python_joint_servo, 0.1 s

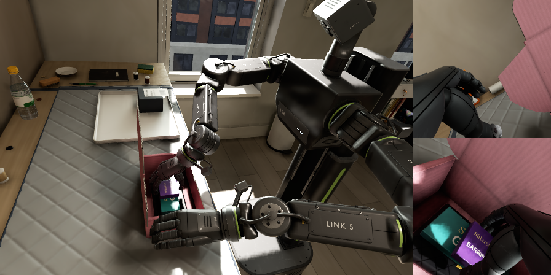R joints 89 -2 -105 74 55 -70 88, 576 105 50, 0 0 -100, 100 -1 0, 62, tips 13 0 104, 18 75 106, 3 75 105, -11 75 102, -23 72 92. L joints 113 74 -123 105 37 -16 76, 610 327 188, 49 -29 -82, -86 0 -51, 53, tips 12 -6 105, 18 -72 105, 3 -72 105, -10 -73 102, -23 -74 92. Torso joints 637. Base. Camera 672 596 644, -29 -74 -60, -95 27 13
right.servo_j([1.561, -0.028, -1.835, 1.291, 0.963, -1.217, 1.533])
right.gripper.move(0.062)
right.move_thumb(0.013, 0.000, 0.104)
right.move_index(0.018, 0.075, 0.106)
right.move_middle(0.003, 0.075, 0.105)
right.move_ring(-0.011, 0.075, 0.102)
right.move_little(-0.023, 0.072, 0.092)
left.servo_j([1.976, 1.295, -2.142, 1.831, 0.643, -0.284, 1.321])
left.gripper.move(0.053)
left.move_thumb(0.012, -0.006, 0.105)
left.move_index(0.018, -0.072, 0.105)
left.move_middle(0.003, -0.072, 0.105)
left.move_ring(-0.010, -0.073, 0.102)
left.move_little(-0.023, -0.074, 0.092)
torso.move(0.637)
base.move(0.000, 0.000, 0.000)

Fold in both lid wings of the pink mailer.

right.servo_j([1.561, -0.027, -1.835, 1.290, 0.963, -1.217, 1.532])
right.gripper.move(0.071)
right.move_thumb(0.013, -0.003, 0.104)
right.move_index(0.018, 0.081, 0.105)
right.move_middle(0.003, 0.081, 0.105)
right.move_ring(-0.011, 0.082, 0.102)
right.move_little(-0.023, 0.080, 0.090)
left.move_thumb(0.013, -0.007, 0.105)
left.move_index(0.018, -0.073, 0.105)
